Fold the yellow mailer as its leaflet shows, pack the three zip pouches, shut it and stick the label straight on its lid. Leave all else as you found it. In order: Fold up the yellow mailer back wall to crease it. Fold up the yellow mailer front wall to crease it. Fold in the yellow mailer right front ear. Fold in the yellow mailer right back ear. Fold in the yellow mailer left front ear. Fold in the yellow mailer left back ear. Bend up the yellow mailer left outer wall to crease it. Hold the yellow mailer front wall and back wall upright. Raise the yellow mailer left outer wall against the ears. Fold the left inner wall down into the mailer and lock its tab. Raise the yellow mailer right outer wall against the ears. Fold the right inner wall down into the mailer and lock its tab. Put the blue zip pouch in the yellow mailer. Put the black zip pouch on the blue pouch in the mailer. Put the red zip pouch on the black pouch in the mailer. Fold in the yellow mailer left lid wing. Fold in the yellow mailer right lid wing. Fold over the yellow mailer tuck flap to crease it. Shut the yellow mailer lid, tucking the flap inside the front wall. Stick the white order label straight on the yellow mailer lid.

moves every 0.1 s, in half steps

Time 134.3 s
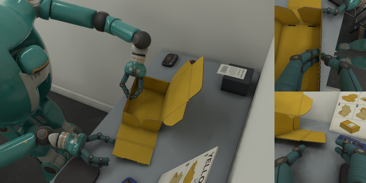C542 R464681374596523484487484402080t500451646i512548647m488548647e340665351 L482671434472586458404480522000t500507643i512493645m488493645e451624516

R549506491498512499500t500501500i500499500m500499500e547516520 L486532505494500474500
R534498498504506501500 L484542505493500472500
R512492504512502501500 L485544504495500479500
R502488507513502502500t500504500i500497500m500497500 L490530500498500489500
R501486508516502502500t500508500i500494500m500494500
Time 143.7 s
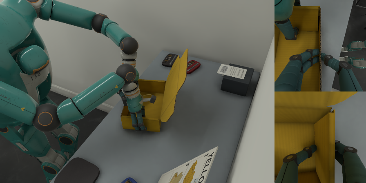C542 R494683406519597484485486402019t500484642i512520646m488519645e419639379 L479679435490588454403501522000t500506643i512492645m488493645e447631526

Rt500520491i500479492m500481493
R499504504i500479493m500482494
Rm500483494
R501502508t500514493i500481493m500483494
R500502510t500511495i500482493m500484494
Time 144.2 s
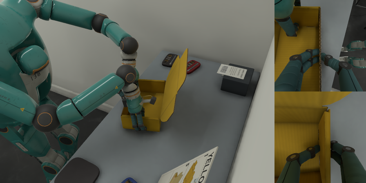C542 R494684405518597483484486402004t500493640i512514644m488513643e419639379 L479679435490588454403501522000t500506643i512492645m488493645e447631526

Ri500482493
R501504508t500512495
R500502507514498498500
R499502504528498496500
R499502502536500494500
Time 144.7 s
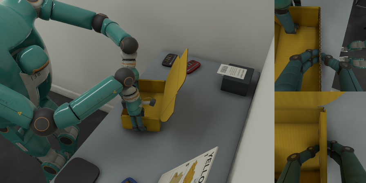C542 R494683405520598495485498401004t500492641i512513644m488513644e417641376 L479679435490588454403500522000t500506643i512492645m488493645e447631526

R499500502536500494500t500513493e475520467
R500500500536500494500t500516492i500482493m500483494
R500500500535500493500
R500500503524500495500
Rt500519489i500484494
